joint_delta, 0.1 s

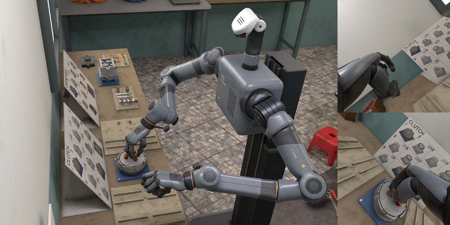R joints 40 45 -66 122 18 -73 69, 514 -21 93, 4 3 -100, 96 26 5, 3, tips 17 38 123, 24 56 125, 6 59 125, -14 43 58. L joints -24 56 -3 129 -6 -19 57, 529 306 198, 64 -12 -75, -74 14 -66, 13, tips 17 -26 108, 26 -67 110, 6 -44 75, -13 -40 67. Torso joints 711. Base. Camera 731 1221 1154, -23 -80 -55, -97 25 4

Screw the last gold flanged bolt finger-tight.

R509398490450437294697497t502518493i499490496m500488494r500499501 L501499499499499500500500t500500500i500500500m500500500r500500499
